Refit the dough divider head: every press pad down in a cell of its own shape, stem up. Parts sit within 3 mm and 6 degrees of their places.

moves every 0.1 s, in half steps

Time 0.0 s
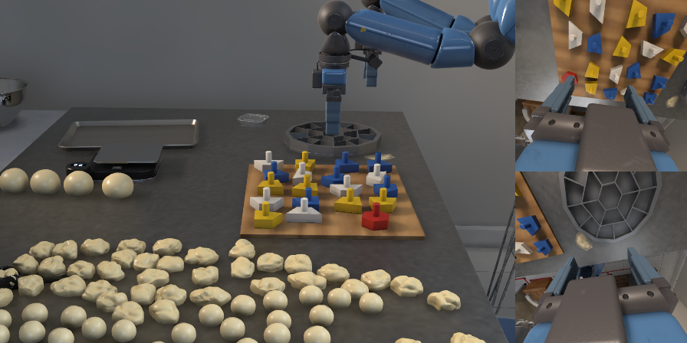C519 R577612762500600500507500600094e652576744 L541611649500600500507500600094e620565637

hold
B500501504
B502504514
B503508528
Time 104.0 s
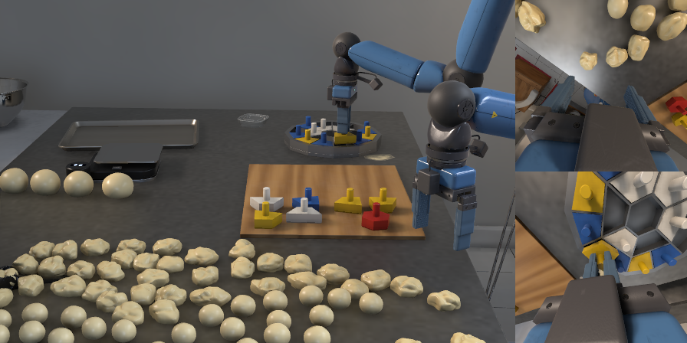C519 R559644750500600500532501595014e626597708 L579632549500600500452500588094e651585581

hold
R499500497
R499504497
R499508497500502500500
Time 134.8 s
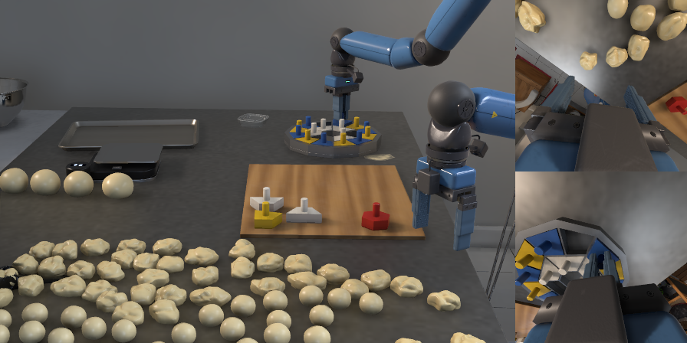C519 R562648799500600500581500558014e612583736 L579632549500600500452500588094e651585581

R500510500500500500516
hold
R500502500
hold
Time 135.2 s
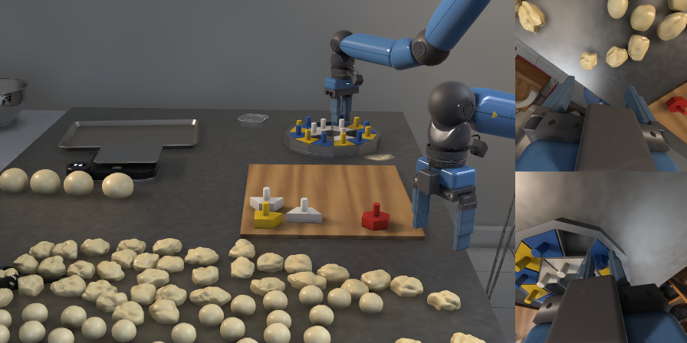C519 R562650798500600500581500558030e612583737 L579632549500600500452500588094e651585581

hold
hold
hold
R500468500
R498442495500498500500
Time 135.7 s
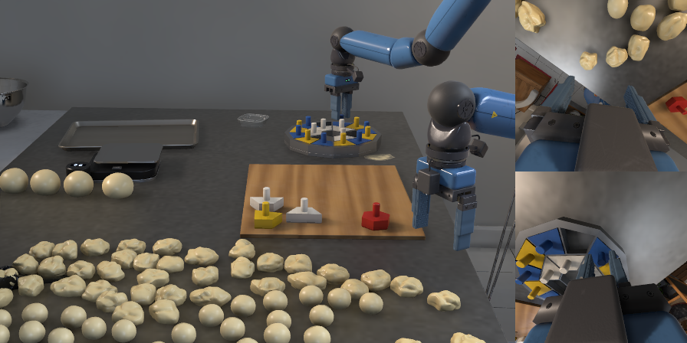C519 R562645799500600500581500558030e612583736 L579632549500600500452500588094e651585581

R491450475500494500500
R484472447500488500500
R472488423500484500500
R465498407499480502500
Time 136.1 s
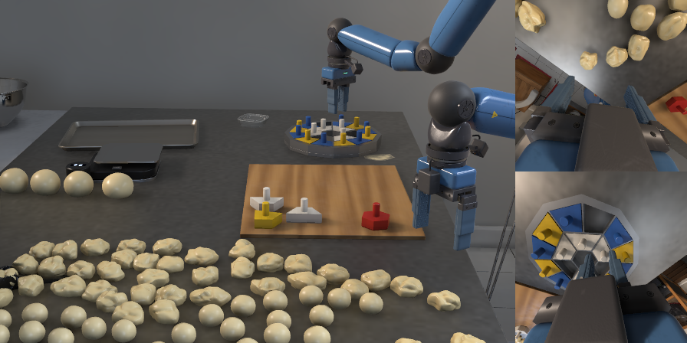C519 R557639785500600500575500566030e613587730 L579632549500600500452500588094e651585581

R463502399499478502500
R464502400499478502500
R466500401499478502500
R464500400500478500500
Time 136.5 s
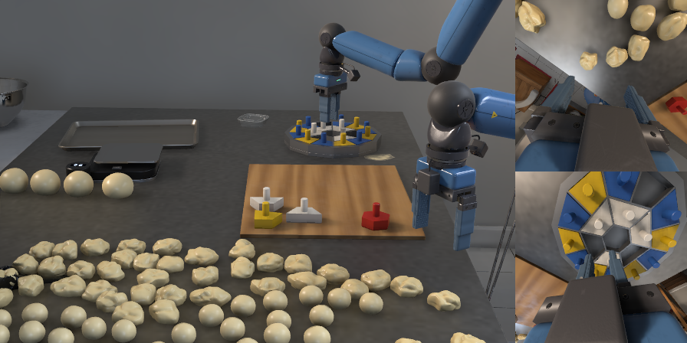C519 R549640763499600500563501578030e615591718 L579632549500600500452500588094e651585581

R463502402500478500500
R463502402499478502500
R464500400499478502500
R464500400499478502500
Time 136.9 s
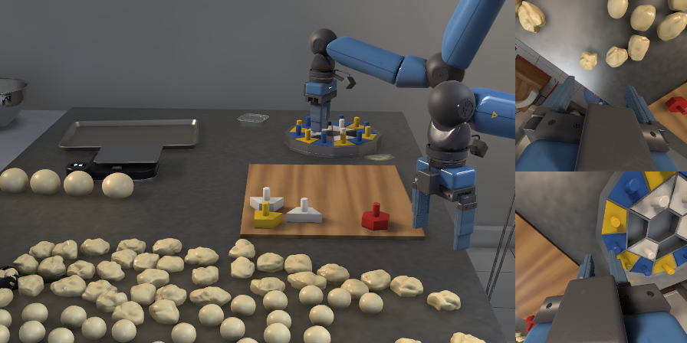C519 R541640740498600500548501588030e615593710 L579632549500600500452500588094e651585581

R463500402501478503500
R463502402501480503500
R464502400499480502500
R464500400499478502500
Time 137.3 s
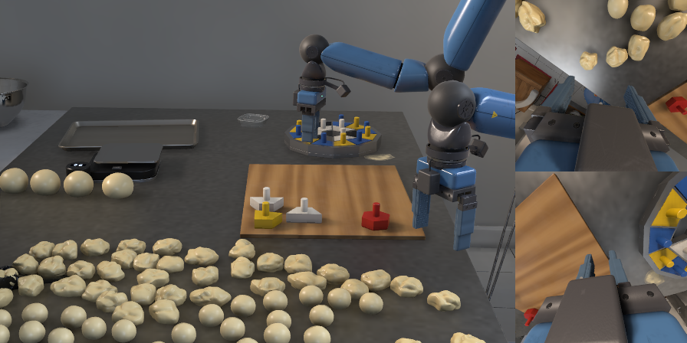C519 R533640718497600501533500594030e613593703 L579632549500600500452500588094e651585581

R463500402499478502500
R463500402499478502500
R464500400499478502500
R464500400499478502500
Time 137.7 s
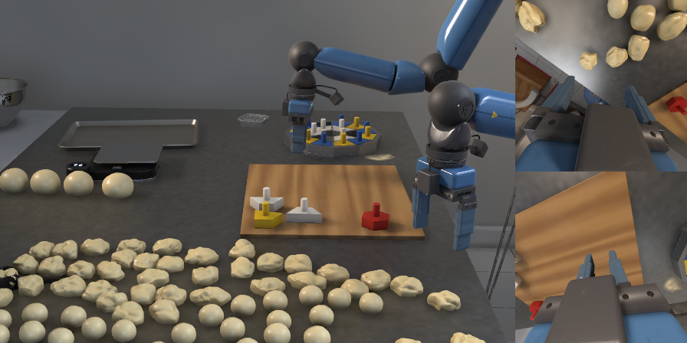C519 R525641696496600500517501599030e608592697 L579632549500600500452500588094e651585581

R463500402499478502500
R463500402499478502500
R464500400499478502500
R464500400499478502500
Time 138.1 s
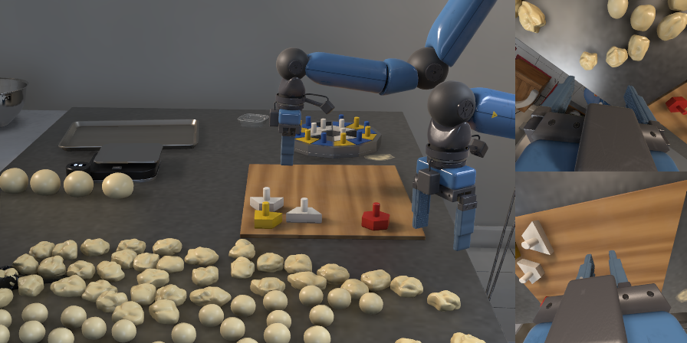C519 R517641673495600499500501600030e600587689 L579632549500600500452500588094e651585581

R463500402499478502500
R464500400499478502500
R464500400501478503500
R466500405501480503500
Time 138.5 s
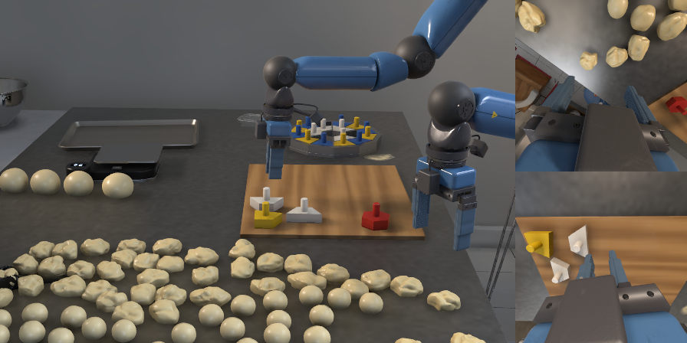C519 R509641651494600499483500599030e589579679 L579632549500600500452500588094e651585581

R475500426499484502500
R483500452499490502500
R492498477
R497498494500498500500
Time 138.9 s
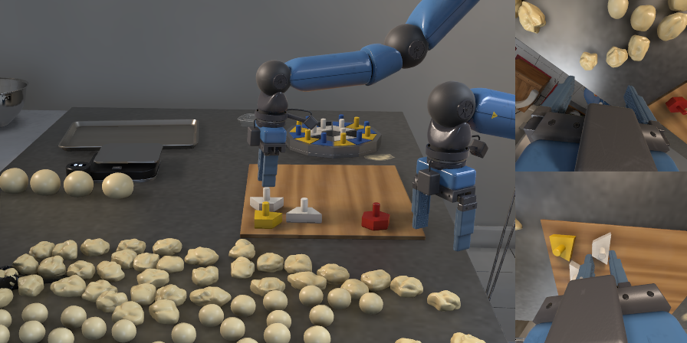C519 R505641642493600499477500597030e583571672 L579632548500600500452500588094e651585581

hold
hold
R500516500
R498534499498500499500
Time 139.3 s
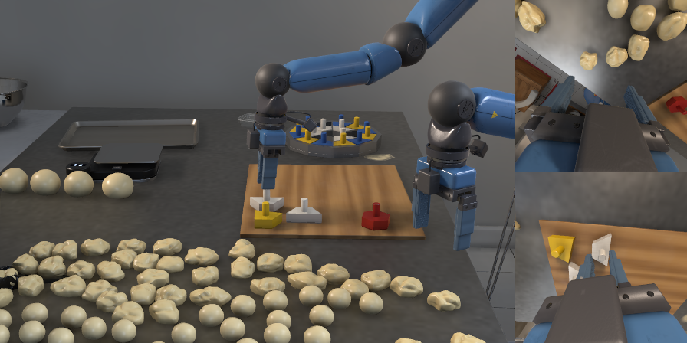C519 R505644642494600499476500597030e582570671 L579632549500600500452500588094e651585581

R498534499
R500526500499500502477
R500516500
R503508499
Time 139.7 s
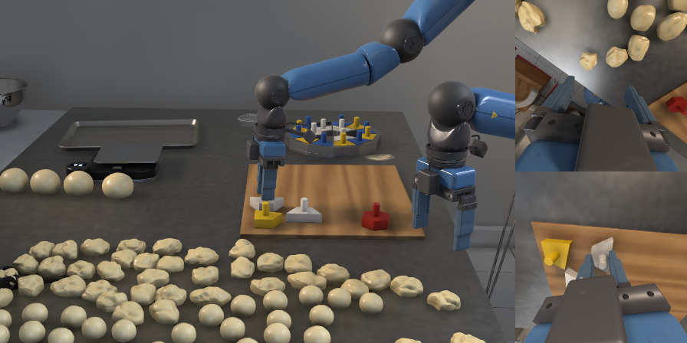C519 R505649642493600498476500597029e580568671 L579632549500600500452500588094e651585581

hold
hold
R500500500
hold
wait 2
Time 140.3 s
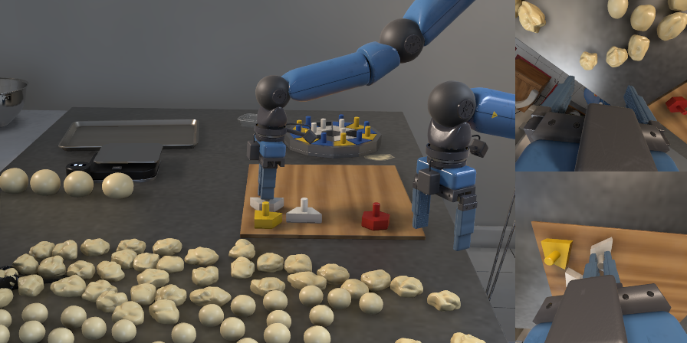C519 R505649641493600498476500597014e580568671 L579632549500600500452500588094e651585581

R500472500
R501444503
R505432512500504500500
R513436526501510498500
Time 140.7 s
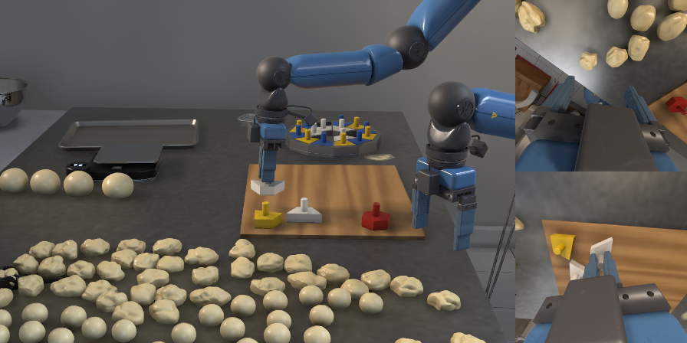C519 R506638643493600498478500598014e584572673 L579632548500600500452500588094e651585581

R525456553501518498500
R537480581500528500500
R543496595500534500500
R546500599500534500500
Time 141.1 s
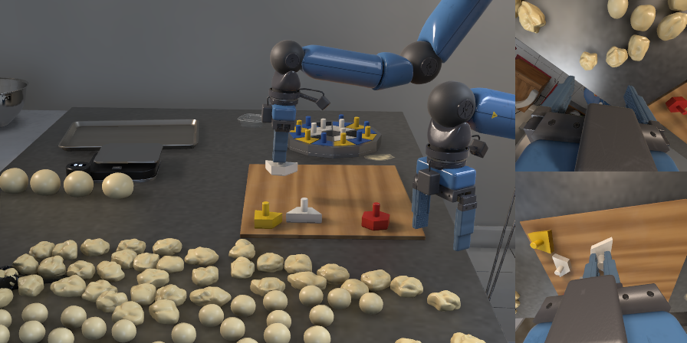C519 R514633661493600499499501600014e593582681 L579632549500600500452500588094e651585581

R546500599501534498500
R546500599501536498500
R546500599500536500500
R546502599500534500500
